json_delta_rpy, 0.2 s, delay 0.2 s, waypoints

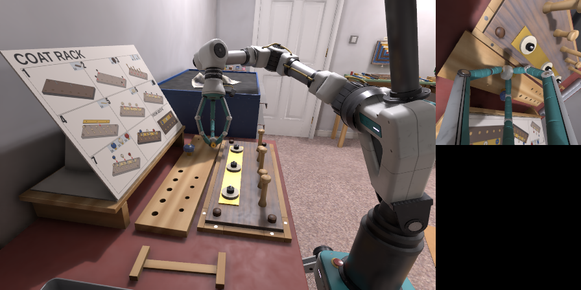R 587 -88 50, -7 41 -91, -16 90 41, 25, tips 0 -23 199, 15 9 199, -14 8 199. Base. Camera 485 605 362, 11 -90 -42, -99 -13 3

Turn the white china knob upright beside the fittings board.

{"arm": {"position": {"x": 1.0, "y": -0.1, "z": 4.3}, "rotation": {"roll": -18.3, "pitch": -4.4, "yaw": 1.6}, "grip": 0.07, "thumb": {"thumb_x": 0.0, "thumb_y": 7.3, "thumb_z": -1.9}, "index": {"index_x": -6.4, "index_y": -3.5, "index_z": -1.6}, "middle": {"middle_x": 7.9, "middle_y": -6.2, "middle_z": -2.9}}, "base": {"forward": 0.0, "left": 0.1, "turn_left": 0.0}}
